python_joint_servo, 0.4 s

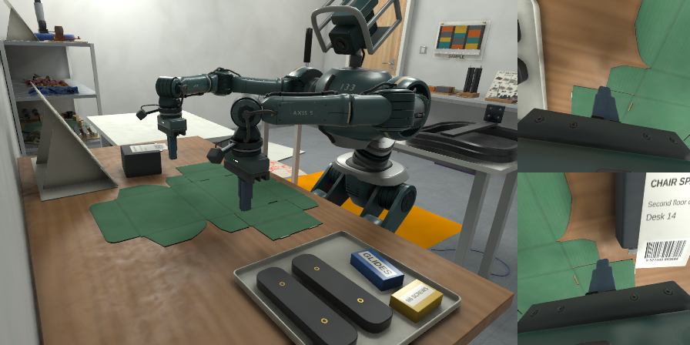R joints 96 29 -93 64 -85 91 -146, 586 -206 68, 0 0 -100, 1 -100 0, 0. L joints 99 30 -101 64 101 -88 33, 584 215 68, -1 -1 -100, 0 -100 1, 0. Torso joints 246. Base. Camera 965 807 399, -54 -77 -34, -82 56 3
right.servo_j([1.668, 0.508, -1.632, 1.119, -1.484, 1.594, -2.546])
right.gripper.move(0.000)
left.servo_j([1.734, 0.521, -1.760, 1.122, 1.760, -1.541, 0.584])
left.gripper.move(0.000)
torso.move(0.246)
base.move(0.000, 0.000, 0.000)

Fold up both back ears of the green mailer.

right.servo_j([1.645, 0.508, -1.666, 1.117, -1.484, 1.543, -2.551])
left.servo_j([1.699, 0.524, -1.771, 1.118, 1.745, -1.502, 0.577])
torso.move(0.248)
